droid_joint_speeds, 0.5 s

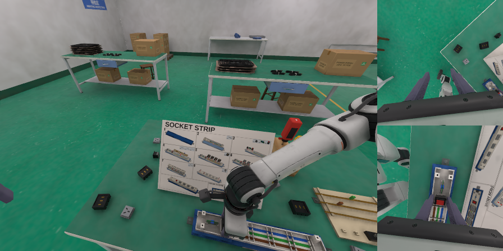R joints 94 45 -127 134 -113 64 29, 283 -180 838, 0 0 -100, 90 -43 0, 42. L joints 118 74 -95 119 108 -106 -103, 353 340 1104, 0 0 -100, 51 -86 0, 68. Torso joints 404. Base. Camera 153 -21 1386, 77 -19 -61, -24 -97 0

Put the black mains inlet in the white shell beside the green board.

[0.42, 0.30, 0.09, 0.15, 0.47, 0.17, -0.34, 0.67, -0.29, -0.21, -0.16, -0.29, -0.27, 0.36, 0.38, 0.62, 0.007, 0.000, 0.000, 0.000]
